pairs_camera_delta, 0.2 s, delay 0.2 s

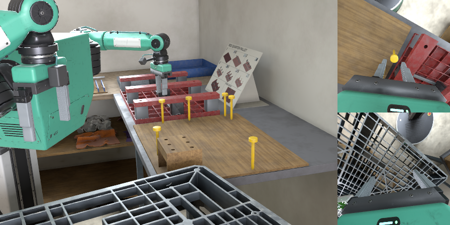R -231 22 774, 4 95 29, 29 -29 91, 110. L -29 -92 1731, 4 95 30, -47 -24 85, 42. Base. Camera 576, -4 -95 -29

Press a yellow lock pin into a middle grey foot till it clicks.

R: position x=+0 y=+0 z=+0 | L: position x=+0 y=+5 z=+2 rotation rx=-0.2 ry=+0.2 rz=+0.1 | base forward=+0 left=+0 turn_left=+0.0
